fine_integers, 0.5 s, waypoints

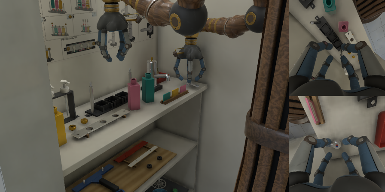R 497 -401 899, -1 0 -100, 56 -83 -1, 57, tips 0 -38 179, 39 0 179, 0 38 179, -39 0 179. L 590 46 1085, 0 0 -100, -98 -21 0, 46, tips 0 32 179, 33 0 179, 0 -33 179, -33 -1 179. Base. Camera -252 820 1354, 61 -70 -37, -75 -66 -1
49661,-40100,89947,-29988,-9172,107,5678,0,-3823,17897,3870,-28,17862,20,3815,17872,-3884,-6,17862,59009,4573,108471,24431,-19692,-13,4563,0,3236,17899,3269,34,17899,6,-3288,17853,-3297,-50,17871,0,0,0

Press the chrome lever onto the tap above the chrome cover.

49586,-39983,89121,-30014,-9182,93,4698,0,-3289,17898,3455,-28,17861,20,3315,17871,-3468,-6,17862,59005,4639,108457,24521,-19712,27,4634,0,3244,17899,3260,42,17903,6,-3277,17857,-3342,-50,17872,-58,60,-10
